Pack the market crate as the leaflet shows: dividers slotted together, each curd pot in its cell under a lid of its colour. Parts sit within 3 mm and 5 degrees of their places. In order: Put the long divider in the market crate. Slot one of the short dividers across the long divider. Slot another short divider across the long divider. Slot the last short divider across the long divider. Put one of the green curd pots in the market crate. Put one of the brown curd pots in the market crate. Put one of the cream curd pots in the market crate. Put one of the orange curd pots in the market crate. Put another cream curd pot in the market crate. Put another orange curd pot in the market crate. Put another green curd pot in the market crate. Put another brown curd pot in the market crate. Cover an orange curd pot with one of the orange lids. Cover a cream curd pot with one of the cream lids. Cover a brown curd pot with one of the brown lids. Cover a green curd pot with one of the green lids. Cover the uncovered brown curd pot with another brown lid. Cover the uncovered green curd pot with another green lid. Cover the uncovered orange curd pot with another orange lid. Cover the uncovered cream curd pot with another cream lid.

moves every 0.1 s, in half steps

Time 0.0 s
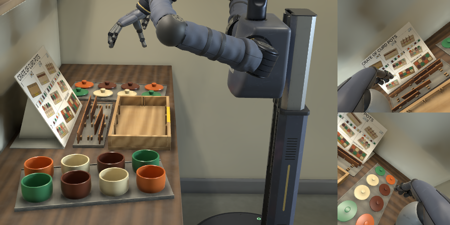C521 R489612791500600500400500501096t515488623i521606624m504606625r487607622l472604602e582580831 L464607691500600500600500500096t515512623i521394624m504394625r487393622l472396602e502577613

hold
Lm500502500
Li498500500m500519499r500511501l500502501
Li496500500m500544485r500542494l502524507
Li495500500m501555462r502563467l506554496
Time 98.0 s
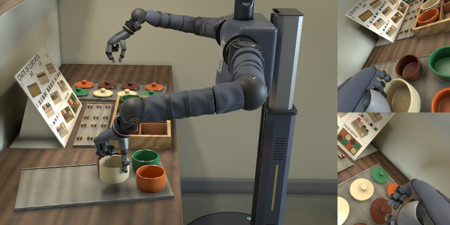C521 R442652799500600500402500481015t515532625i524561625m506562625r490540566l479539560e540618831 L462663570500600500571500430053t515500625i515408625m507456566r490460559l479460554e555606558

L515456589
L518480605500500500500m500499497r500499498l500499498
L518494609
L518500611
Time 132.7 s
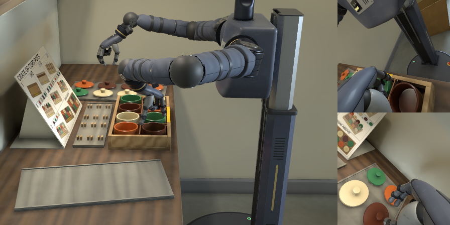C521 R431658800500600499402500481030t515524625i524569625m506570625r490540566l479539560e531623826 L488662652500600500434500425069t515511623i515397625m506456574r490460565l478461559e514596575

R415546511 L469450450500466500500e548486469
R415546511502500500500 L467466446500462500500
R417544511 L467478448500462500500
R423542512 L469486448500464500500
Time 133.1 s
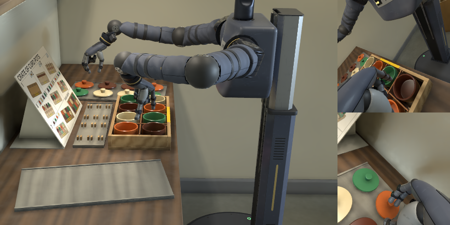C521 R413668803501600499402501481030t515524625i524569625m506570625r490540566l479539560e515628815 L481653641500600500456500410066t515509624i515398625m506456574r490460566l479461560e524595568

R437534508 L469490448500464500500
R458522506 L469492448500462500500
R478510505 L467496448500462500500
L469498450500464500500
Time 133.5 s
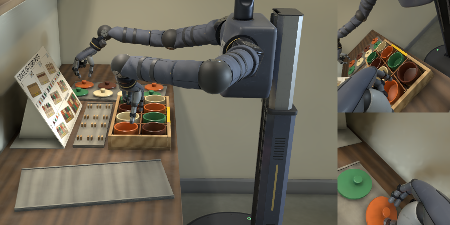C521 R403673804501600500402500481030t515524625i524569625m506570625r490540566l479539560e505629806 L474652630500600500483500401066t515509624i515398625m506456574r490460566l479461560e532597564

R500500500 L469498450498464500500
L467500448498464500500e525498491
L467500448500464500500
L469500448500462500500
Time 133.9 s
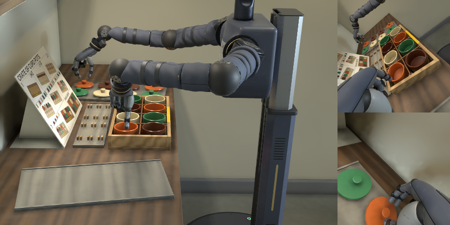C521 R403673804500600500402500481030t515524625i524569625m506570625r490540566l479539560e505629806 L466652619500600500511500401066t515509624i515398625m506456574r490460566l479461560e537598562

L469500448500462500500
R500500500 L469500448500464502500
L469500450500464502500
L467500450500464500500
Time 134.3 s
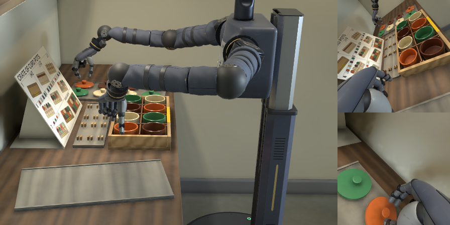C521 R403673804500600500402500481030t515524625i524569625m506570625r490540566l479539560e505629806 L460652607500600500538501408066t515509624i515398625m506456574r490460566l479461560e541599561

L467498448500464500500
L467498448498462500500
L469500448498462500500
L469500450500464502500
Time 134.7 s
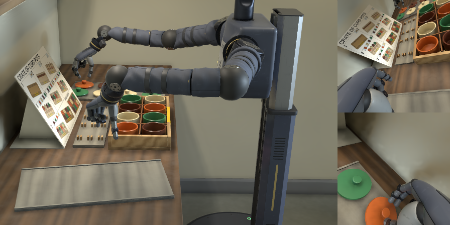C521 R403673804500600500402500481030t515524625i524569625m506570625r490540566l479539560e505629806 L452652596501600500562500422066t515509624i515398625m506456574r490460566l479461560e542600560

L469500450500466502500
L471500452500466500500e496492502
L476500461500472500500
L483498473498480502500
